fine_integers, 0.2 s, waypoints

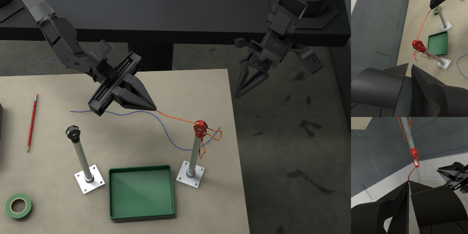R 571 12 308, 57 82 4, -82 57 5, 2. L 564 189 355, 66 -45 -60, -66 3 -75, 7. Camera 1031 22 1178, -45 4 -89, 1 100 4
57097,1225,30841,-7030,14267,7954,176,56393,18902,35452,-15952,20383,-12295,679

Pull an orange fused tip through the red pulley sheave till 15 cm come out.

57104,1231,30824,-7025,14272,7945,131,56405,18894,35446,-15946,20382,-12299,674
